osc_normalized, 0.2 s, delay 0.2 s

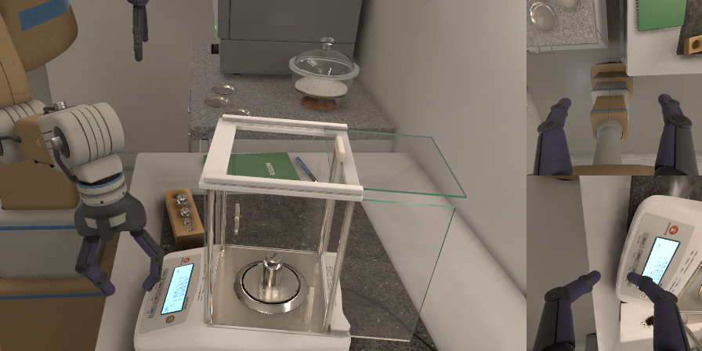R 304 -615 66, 14 -10 -99, 99 -1 14, 39, tips 0 -28 145, 0 27 147. L 282 -37 250, 0 0 -100, 0 -100 0, 126, tips 0 75 146, 0 -74 147. Camera 405 -1136 568, 14 85 -52, 99 -12 7

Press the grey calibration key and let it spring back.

[0.006, -0.001, -0.005, 0.000, 0.000, 0.000, 0.39, 0.000, 0.000, 0.000, 0.000, 0.000, 0.000, 0.000, 0.000, 0.000, 0.000, 0.000, 0.000, -1.00, 0.000, 0.000, 0.000, 0.000, 0.000, 0.000]
